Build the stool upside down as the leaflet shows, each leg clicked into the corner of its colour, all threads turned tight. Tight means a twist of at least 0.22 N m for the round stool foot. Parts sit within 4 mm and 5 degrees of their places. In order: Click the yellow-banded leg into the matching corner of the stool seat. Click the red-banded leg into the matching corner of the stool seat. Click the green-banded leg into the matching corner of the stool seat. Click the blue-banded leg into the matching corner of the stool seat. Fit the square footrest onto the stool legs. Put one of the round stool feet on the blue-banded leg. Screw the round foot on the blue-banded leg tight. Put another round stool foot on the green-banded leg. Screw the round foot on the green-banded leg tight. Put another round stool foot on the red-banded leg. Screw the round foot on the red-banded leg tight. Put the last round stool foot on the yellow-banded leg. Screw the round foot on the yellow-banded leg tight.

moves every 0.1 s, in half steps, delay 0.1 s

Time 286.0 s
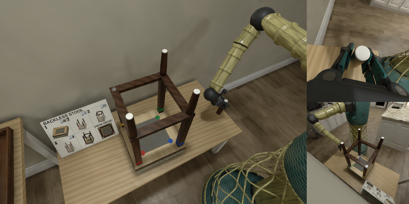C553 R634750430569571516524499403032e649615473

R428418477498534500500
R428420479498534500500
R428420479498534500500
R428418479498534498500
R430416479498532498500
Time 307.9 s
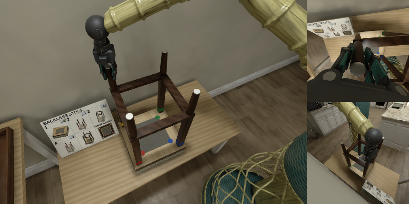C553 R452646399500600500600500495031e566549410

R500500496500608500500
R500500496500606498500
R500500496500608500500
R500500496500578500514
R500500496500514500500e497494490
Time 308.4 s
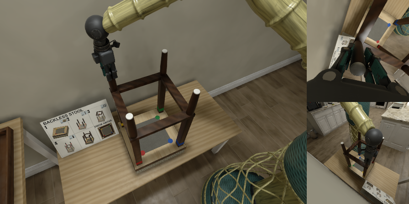C553 R452646399500600500548500412031e564543402

R500498498500454500500
R500498500500414500500
R500500502500398500500
R500500502500392500500
R500500498500392500500
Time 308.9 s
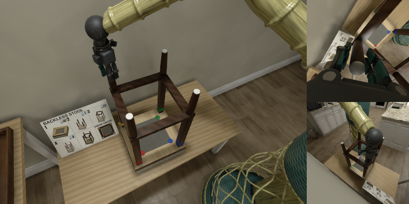C553 R452646398500600500579500439045e565546406

R500498498500392500500
R502498498502392500500
R500500500502392500500e504520521
R500500500500392500500
R500500498500394500500
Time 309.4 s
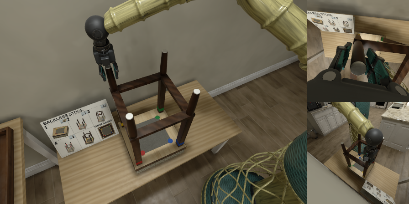C553 R452646398500600501593500536045e566552413

R502500498500392500500
R502498500500390500500
R500498500500394500500
R500500498500394498500
R500500498500394498500
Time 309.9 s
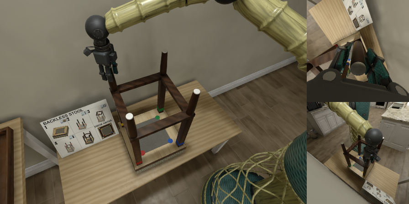C553 R452646398500600500519500598045e567559419

R500500498500394500500
R500500498500396500500
R500498500500396500500e499512506
R500500498500398500500
R500498498500398500500
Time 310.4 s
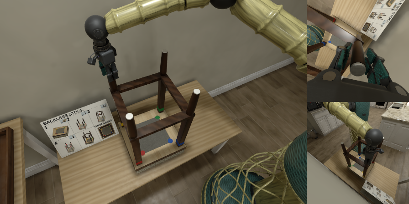C553 R452646398501600500429500570045e568564422

R502500498500398500500
R500498500500396500500
R500500498500396500500
R500500498500398500500
R502498498500398500500
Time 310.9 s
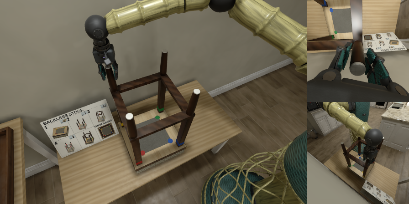C553 R452646398500600500400500490045e568569425

R502498500502398500500
R500500498502396500500
R500500498500396500500
R500500498500400498500
R500500498500428500500
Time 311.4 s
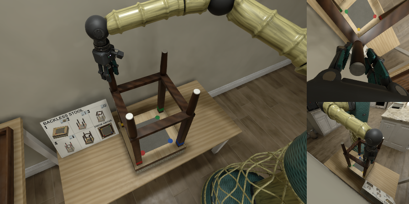C553 R452646398500600500460500408045e568573427

R500500498500468500500
hold
hold
R500498500500524500482
R500498500500550500500
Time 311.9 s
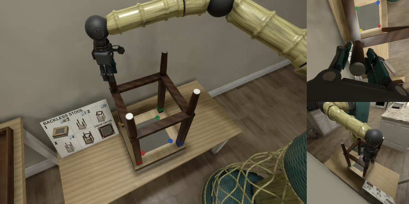C553 R452646398500600500492500400045e568574427

R500498498500576500500
R500498498500594500500
R500498498500600500500
R500498498502602500500
R500498498502602500500
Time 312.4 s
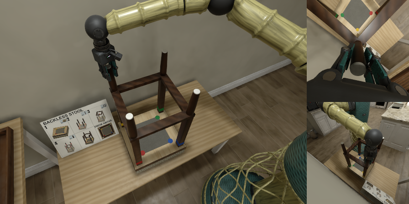C553 R452646398501600500428500430031e568572426

R500498498500602500500
R500498498500604500500
R500498498500604500500e497478488
R500498498500604502500
R500498496500602502500
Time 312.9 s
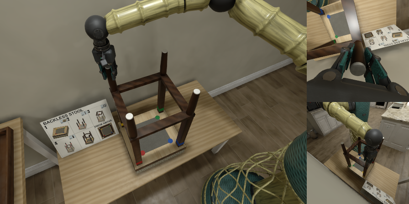C553 R452646399501600500402501520031e568567424

R500498498500602500500
R500498498500604500500
R500498496500602500500
R500498498500602500500
R498498498500604500500
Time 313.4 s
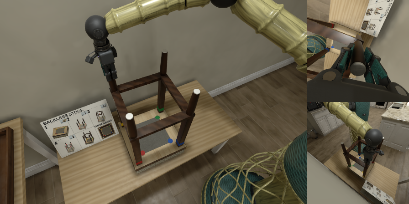C553 R452646398501600500461500592031e568562421

R498498498500606500500
R498498498502606502500
R500498498502608502500e498468480
R500498498500610500500
R498498498500608500500
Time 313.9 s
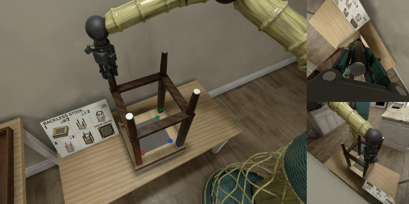C553 R452646398500600500555500583031e567557417

R498498498500608500500
R500498498502608500500
R500498498502608500500
R500498498500608500500
R500498498500608500500
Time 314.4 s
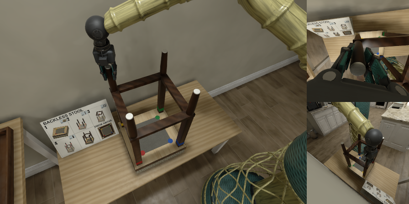C553 R452646398500600500600500496031e566550411

R500498496500608500500e492472463
R500498496500608500500
R500498496500608500500
R500498496500582500514
R500498496500520500500
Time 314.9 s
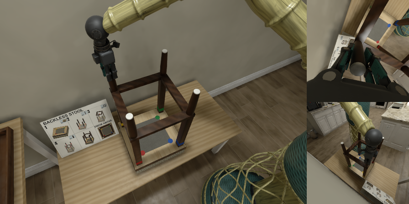C553 R452647399500600500550500413031e564544403

R500498498500460500500
R502500502500420498500
R500500502502402500500
R500502500500396500500
R502500498500396500500
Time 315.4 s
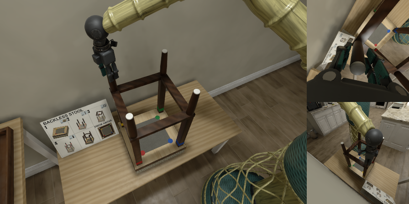C553 R452646398501600500571500429045e565546406

R500498498500396500500
R500498498500396500500e504518521
R500500500500396500500
R500500500500396500500
R502500498500396500500
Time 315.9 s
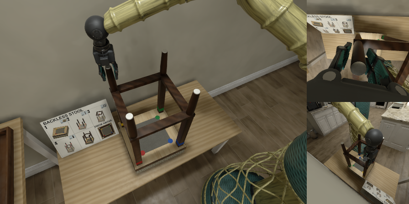C553 R452646398500600500598500520045e566552413

R500500498500396500500
R500498500500396500500
R500500498500396500500
R502500498500396500500
R502498500500396500500
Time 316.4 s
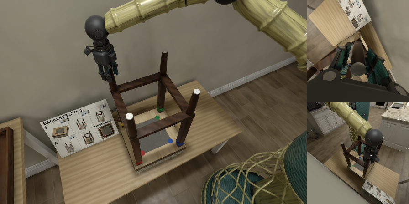C553 R452647398501600500529500596045e567559419

R500498498500394500500
R500500498500396500500
R500500498500396500500
R500500500500412500500
R500500500500452500500
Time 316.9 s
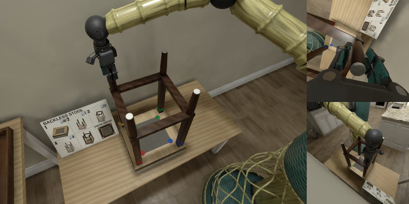C553 R452646398500600500437500577045e568565422

R500498498500486500500
hold
hold
R500498498500524500480
R500500498500550500500e499484490
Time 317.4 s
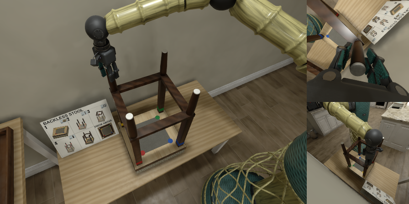C553 R452646398500600500422500562045e568566423

R500500498500576500500
R500498498502596500500
R500498498502606500500
R500498498500608500500
R500498498500608502500
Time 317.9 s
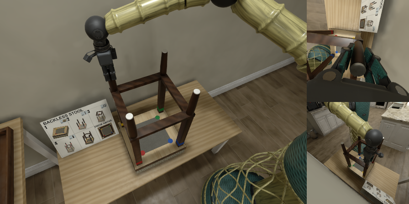C553 R452647398501600500483500599031e567561420

R500498498500608500500
R500498498500606500500
R500498496500608500500
R500498496500608500500
R500498496500606500500e495470473
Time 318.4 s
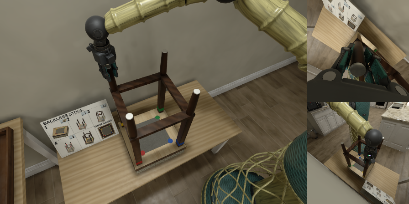C553 R452647399500600500575500566031e567556416

R500498496500608500500
R500498496502604500500
R500498496502586500500
R500498496500566500500
R500498496498548500500
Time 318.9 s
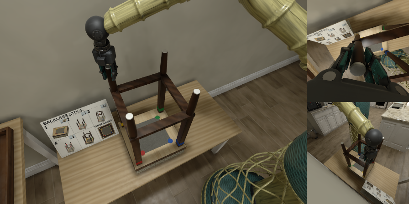C553 R452647399500600501598500479031e566549410

R500498498500532500500
R500498496500518500500
hold
hold
R500498498500500500531
